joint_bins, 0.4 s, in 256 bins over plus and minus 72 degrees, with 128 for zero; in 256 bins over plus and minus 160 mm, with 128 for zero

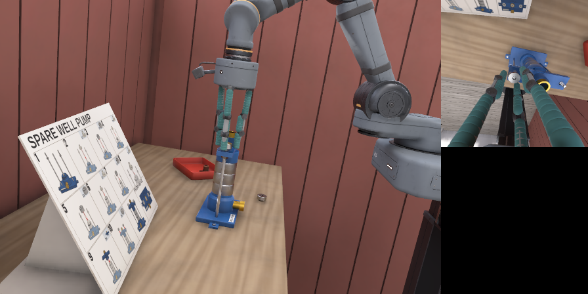R joints -26 18 22 102 -18 65 117, 551 118 213, 0 -1 -100, 81 -59 0, 36. Torso joints 802. Base. Camera 461 1018 410, 11 -97 -23, -98 -14 13

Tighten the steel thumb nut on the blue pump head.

139 112 126 131 129 126 51 72 128 128 128 128
